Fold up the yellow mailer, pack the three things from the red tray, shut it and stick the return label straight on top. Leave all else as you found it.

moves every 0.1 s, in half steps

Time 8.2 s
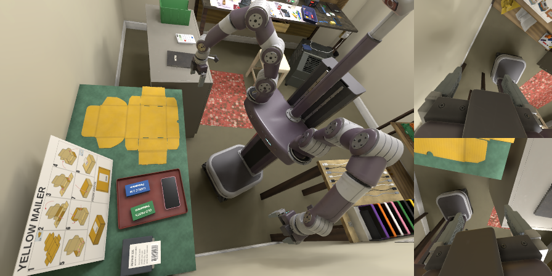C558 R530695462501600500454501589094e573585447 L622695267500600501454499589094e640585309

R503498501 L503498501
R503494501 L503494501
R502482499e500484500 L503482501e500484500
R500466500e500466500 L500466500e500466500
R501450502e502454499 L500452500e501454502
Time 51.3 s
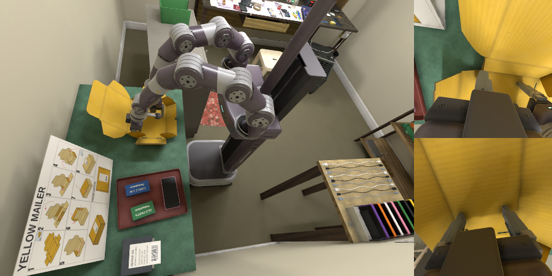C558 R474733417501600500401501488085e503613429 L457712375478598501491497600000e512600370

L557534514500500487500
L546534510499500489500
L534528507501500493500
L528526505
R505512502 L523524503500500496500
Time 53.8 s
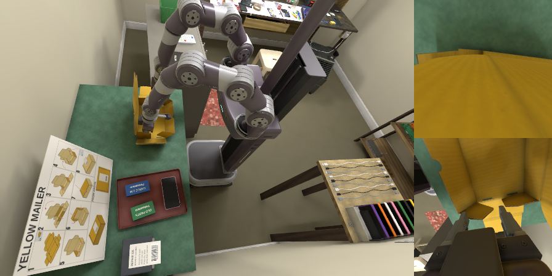C558 R483714436501600501401501490071e508592442 L470717378486599501491497600000e513600373

R455514494499500503492
R458522495
R463528497
R479532498
R494530501 L503504497500500500510
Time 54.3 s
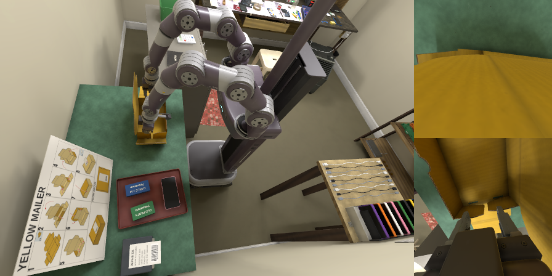C558 R471716435500600501400500490062e504598442 L470717378485599502491497600000e513600373

R507526501 L505474491500498509507
R512524503 L508442483502496519511
L508438479503496525500
R512522503500500500497 L508454479501498526500
L507466481501498526500
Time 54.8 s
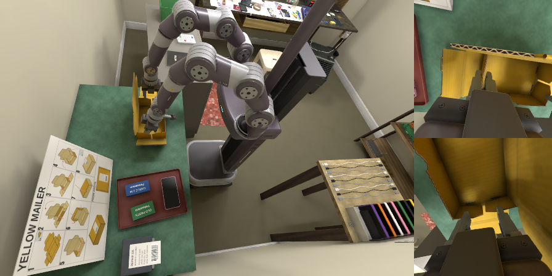C558 R470717435500600501400500490060e503599442 L472707373469595503490494599012e520589369

L507468481501498526500
L508474483499496522500
L505486491e621552486
Le617560491
L500500500500500500500
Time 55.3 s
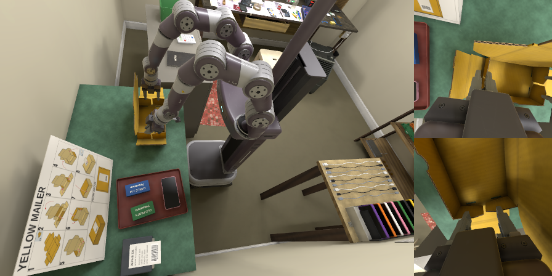C558 R470717435500600501400500490059e503599442 L473702370456590502489492599012e524585368

L500498500e608558490
L500498500e603556490
L500498500500500500508
L501488493500500509500
L505472487502498523500
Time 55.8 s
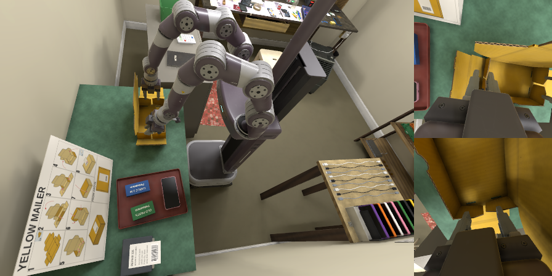C558 R470717435501600501400501490059e503599442 L473701370454589502489492599020e525585367

L512460477500496533500
L513460470500494533508
L508480464507496521500
L501500458517500508500
L501512453522502501500
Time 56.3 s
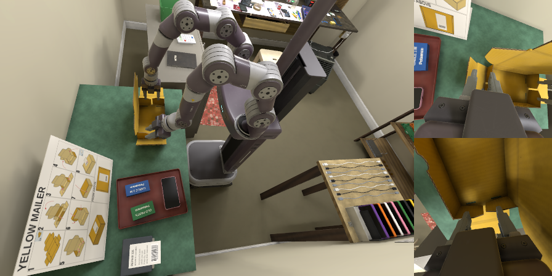C558 R470717435500600501400500490059e503599442 L475694362436577504488485598028e529583360

L501512449524502500509
L502516433530502499500
L501524420539504500511
L501544429548504500500
L498562448555504501512
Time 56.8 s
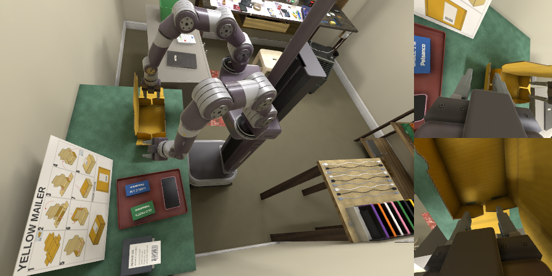C558 R470717435500600501400500490059e503599442 L474701344436571531491453588048e526593333

L497578470560504501500
L498580486555504501500
L499552498536504501500
L501520502
L500502504
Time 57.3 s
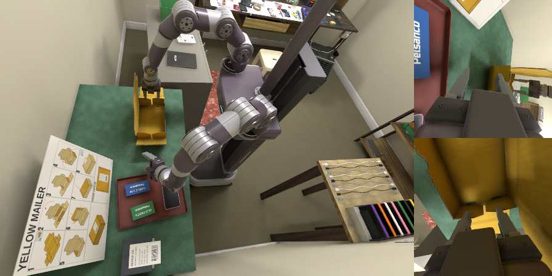C558 R470717435501600501401501490059e503599442 L474716339437553557493424564060e524618317

hold
L499498503500500500500
hold
hold
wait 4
L500500504
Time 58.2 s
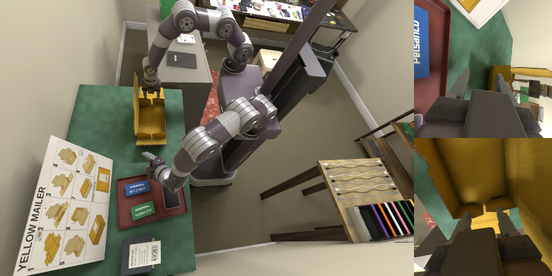C558 R470717435501600501400501490059e503599442 L474716339437553557494423564060e524619317

hold
hold
L501498502500498500500
L504498500500496500500
L507498506501492502500
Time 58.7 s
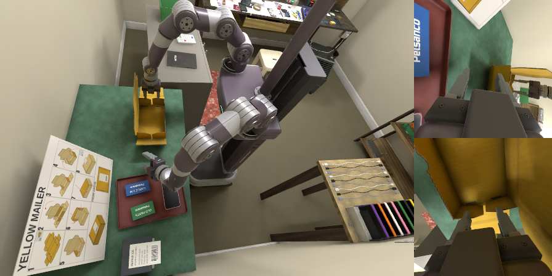C558 R470717435501600501400501490059e503599442 L474716339436553556492423564060e524618317

L501506541510494502500
L491512581516498501500
L484514604513500500500
L481506608505500502500
L482490594
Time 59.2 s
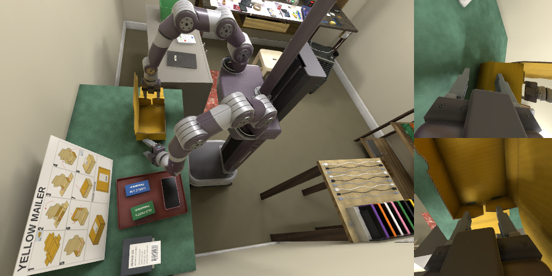C558 R470717435501600501400501490059e503599442 L471719361434547559492418557060e517623328

L483476578
L483474565493500499500
L483480558484500499500
R510520502 L483488550472500497500
L485494540464500494489
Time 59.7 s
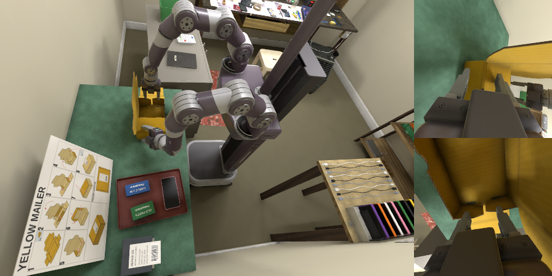C558 R470717435500600501400500490059e503599442 L467714375435556551491427568057e513614346

R510518502 L490500527460500494500
L493504514458500495493
R510516502 L495508509458500495500
L497514503458500495496
L499520503460500494500
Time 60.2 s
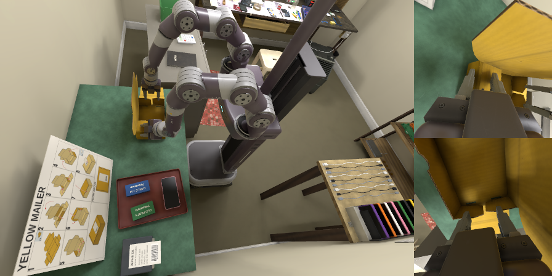C558 R470717435500600501400500490059e503599442 L465715378438573527488457589038e514605361

L500524504457500493500
R508516503 L499526503457500493500
L499528503457498493497
L501532502457498493500
L502534504460500494500
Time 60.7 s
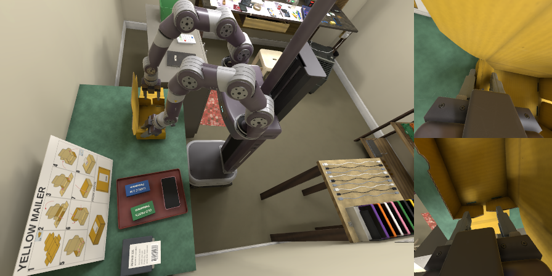C558 R470717435500600501400501490059e503599442 L465721379441581501487489598035e514607376

L501534502469500494500
L501536502480500496500
R507516501 L501530502488500499500
L500520500493500499490
L500510496498498501489
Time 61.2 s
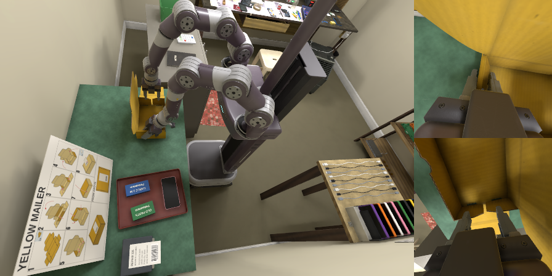C558 R471717435500600501401500490059e503598442 L466727378444582487487507599027e513612382

L499506494503498501490
L499502489507498501490
L498500490510500502491
L498498492508500503500
hold
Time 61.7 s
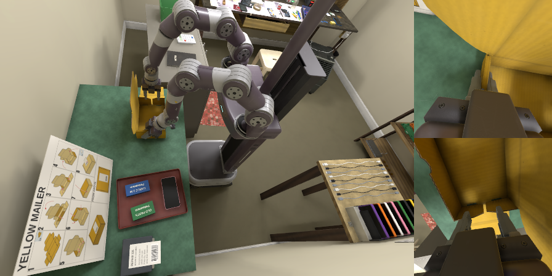C558 R470717435500600500400500490059e504598442 L466728377443582492487501599013e513612379

hold
L498504495
L498510496
L498514496
L498520495
L499526494
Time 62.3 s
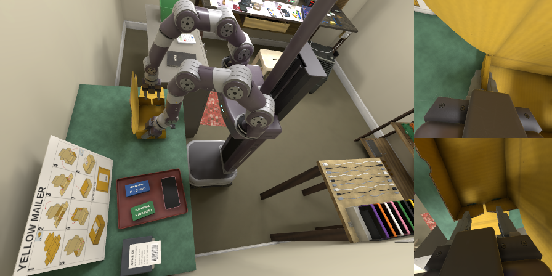C558 R470717435500600501400500490059e503599442 L466728377443582492487500599013e513613379

L499530494
L499534494
L499536494
hold
hold
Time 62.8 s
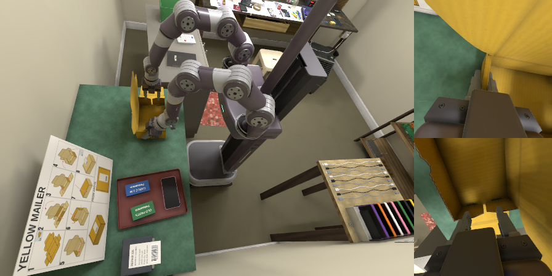C558 R470717435499600501400499490058e503599442 L466728377443581492487500599013e513614379

L499534494500500500510
hold
L498532492
L498532492
L497532493
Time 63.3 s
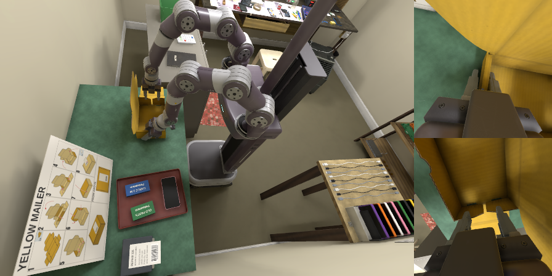C558 R470717435500600501400500490058e503599442 L466730377445583493487500599024e512614378

L497532493498500505489
L496532495
R497502499 L496502495500498500507
hold
L494502496
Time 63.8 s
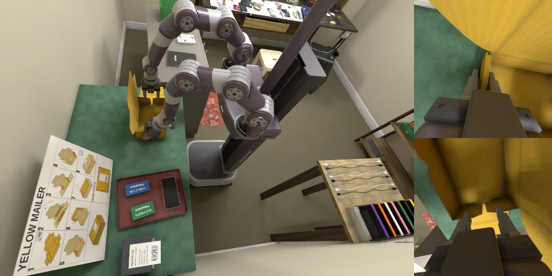C558 R470716435500600501400500490059e504598442 L466729378448585494487499599023e512613378

R504506500
L501504497498500505500
L501506497498500505489
L501510497
L501516497499500503500
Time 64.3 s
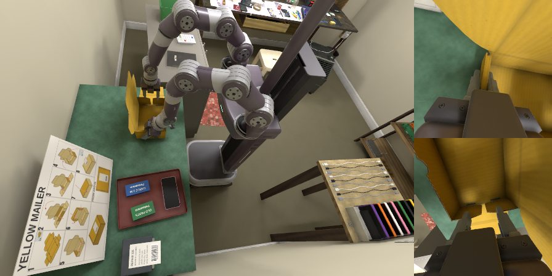C558 R469716435500600500400500490059e504598442 L465729378446584494487499599016e512613378

L501522497
L501528497
L501530497
hold
hold
R502512499 L501522493499500503490
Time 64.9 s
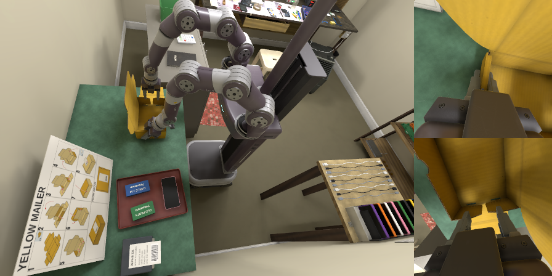C558 R470716435500600501400500490059e503598442 L465729377446584493486499599016e512613378

R502516499 L502514490
R503516501
R503516501500500500503 L503512492499502503495
R503516501500500500503
hold
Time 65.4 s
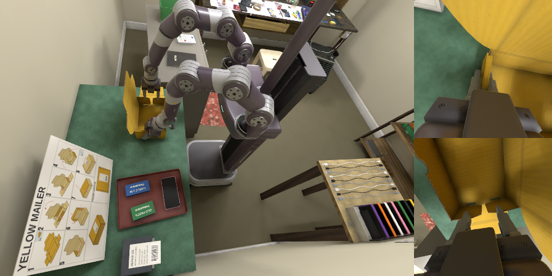C558 R470716435499600500400499490060e504598442 L465729377446584493486499599013e512613378

L501514493
L502516495
L502520495
L501526493
L501530493
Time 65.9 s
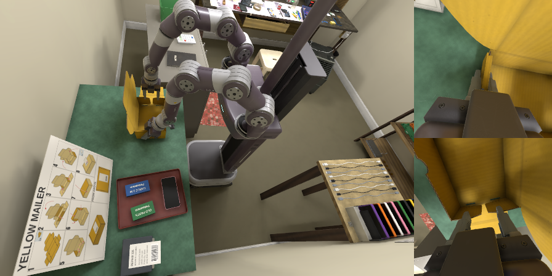C558 R470716435498600501401499490060e504598442 L466729377446584493487500599013e512614378

L501534493
hold
hold
L501536493
L502536490499500503510
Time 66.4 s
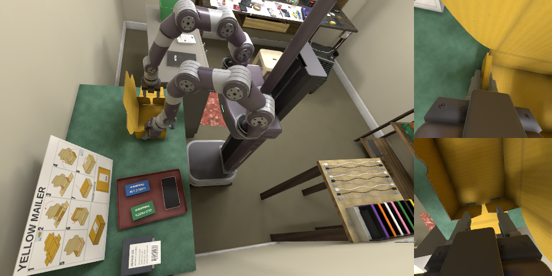C558 R470716435499600501401499490060e503598442 L466729377446584493486500599013e512614378

hold
L502536490
L499532489501502506500
L499532489
L499532489500502509492
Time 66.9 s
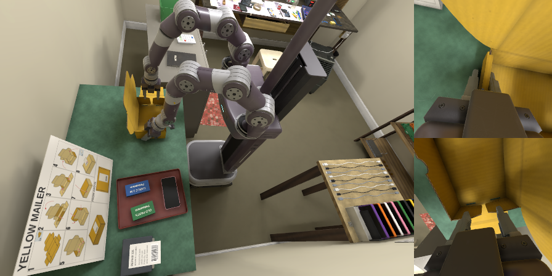C558 R470716435499600500400499490060e503598442 L466730377448585493486500599023e512614378

L499534489
hold
hold
hold
hold
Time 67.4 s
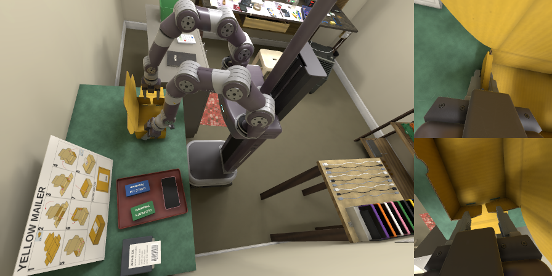C558 R470716435499600500400499490060e503598442 L466730377449586494486499599015e512614378

R508486503 L499524494500500509497
R512454508 L498512496
R518434516 L497498497
R529436524 L497486497
R524460520 L497486497
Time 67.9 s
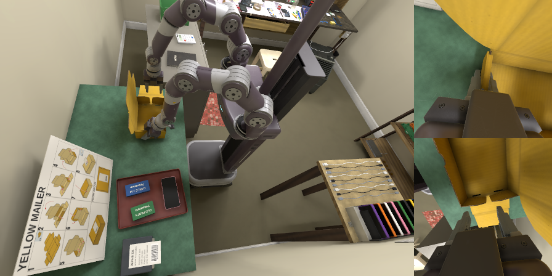C558 R474704439499600500400499490061e509588445 L466729377447585493486499599014e512612378

R513484509
hold
hold
hold
hold
L502500499
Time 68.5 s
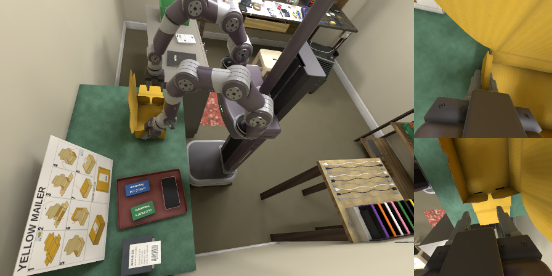C558 R474703439499600500400499490061e510586446 L465729377446584493486499599014e513612378

R504500498 L503500497
hold
hold
hold
B500504500
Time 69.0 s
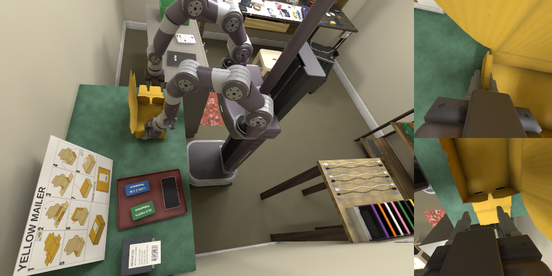C558 R474703439499600500400499490061e510586445 L466729376446584493486499599014e513612378

B499516500
B498532500
R502498490502500499500 B496545501
R503496488 B496552501
B496553501
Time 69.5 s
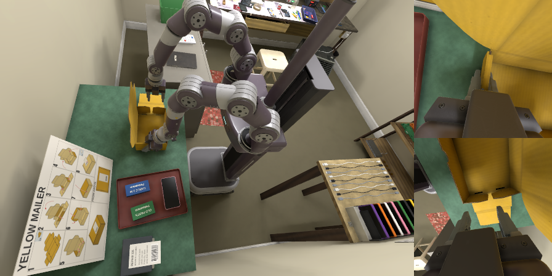C558 R478703419500600501401500490061e513586428 L470729356446584493486499599014e516612360

L500500504499502503500 B497546500
B497533500
B499516500
hold
hold
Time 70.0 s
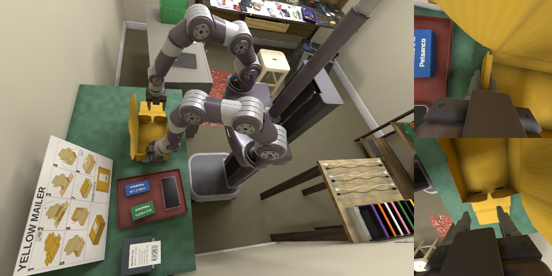C558 R480703408500600501401500490061e516586414 L472729345446584493487499599014e519612347

R502500504
hold
hold
hold
hold
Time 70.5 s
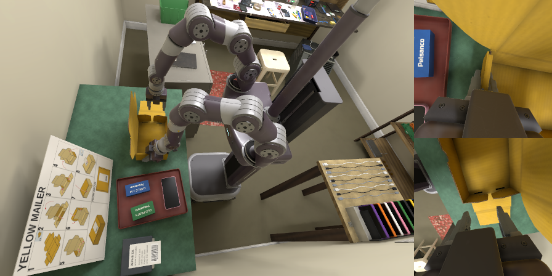C558 R480703408500600501401500490061e516586414 L472729345446584493487499599014e519612347

hold
R483504512498524505500 L487498500500500500500
R465510525494550511503 L473498499
R455514532494562516500 L464498499
R456512533494562516500 L465496501501502502500
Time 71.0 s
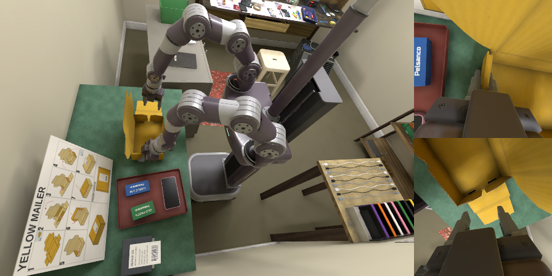C558 R473706413492600499403492524064e514588417 L466729345446584493487500599014e518613346

R458512533492560517500 L465496501
R460512532491560519504 L467496500
R462516533489562520500 L466498498
R467522535487562519500 L467498500501502502500
R475528536485562520500 L480506500
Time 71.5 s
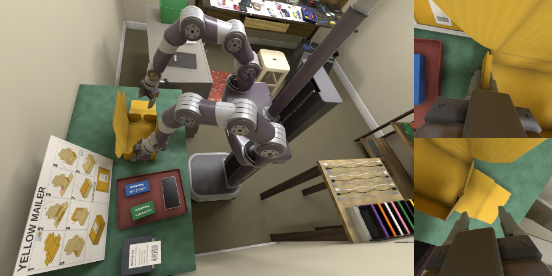C558 R463711422475597499433484573068e511593423 L457729345446584494488499599014e516616345

R482530537485562520505 L493512499
R487534539483562521500 L502516499
R487536539481560522500 L504516498
R488538541479558521500
R489536538478554519504 L506512499
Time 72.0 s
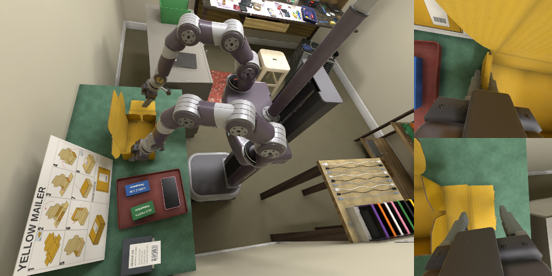C558 R459720431460591501480490597073e509603429 L456730345447585495488499599014e515617344

R493530523480530514500
R501524506481506507503
R503520497481492502500
R503522497483490501500
R504520498489492501500
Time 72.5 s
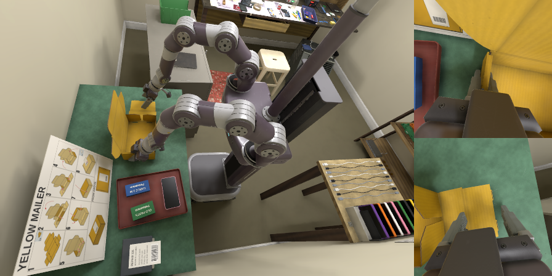C558 R458728434454588488489508599080e506610437 L456730345448585495488499599014e515617344

R504516498
R503512497498500501500
R501512497
R502510499
R502510499
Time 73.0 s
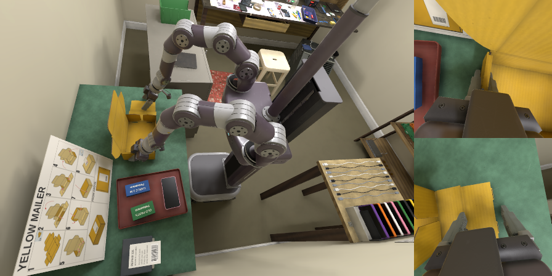C558 R458731434454588487488509599080e505614438 L456730345448585495488499599014e515617344

hold
hold
hold
R501504484
R500502471497502499500
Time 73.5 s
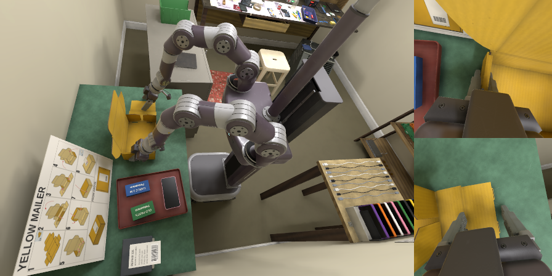C558 R458731432454588488489508599080e505614437 L456730345448585495488499599014e515617344

R501502469
R502498479
R501484488
R501468488496498500500
R503458483
